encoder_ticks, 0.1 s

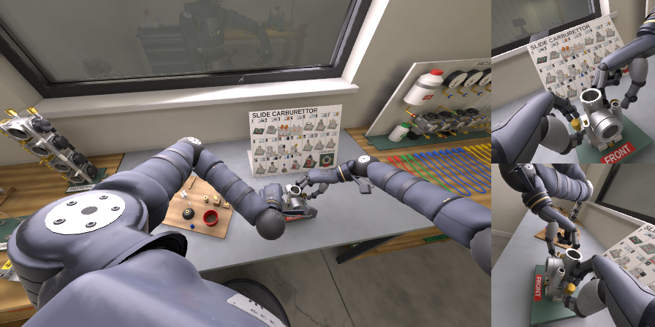R joints 79 13 -107 54 -29 66 99, 517 28 83, -32 17 -93, -20 95 24, 22, tips 16 28 124, 24 64 125, 6 66 125, -10 40 63, -22 40 56. L joints 62 31 -105 127 5 -109 138, 447 101 83, 39 -13 -91, -77 -60 -24, 24, tips 15 -27 124, 24 -67 125, 6 -67 125, -10 -40 65, -22 -39 59. Torso joints 721. Base. Head 32 48. Camera 117 42 631, 56 36 -74, 54 -84 0
2942,2194,833,2662,1713,2797,3175,22,16,28,124,24,64,125,6,66,125,-10,40,63,-22,40,56,2758,2403,859,3490,2106,810,3619,24,15,-27,124,24,-67,125,6,-67,125,-10,-40,65,-22,-39,59,721,0,0,2048,2417,2594

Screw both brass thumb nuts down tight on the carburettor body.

2943,2194,832,2664,1713,2796,3177,23,16,29,124,24,67,126,6,66,125,-10,40,65,-21,40,58,2758,2402,861,3489,2107,811,3619,25,15,-28,124,24,-66,125,6,-67,125,-10,-40,65,-22,-39,59,721,0,0,2048,2417,2594
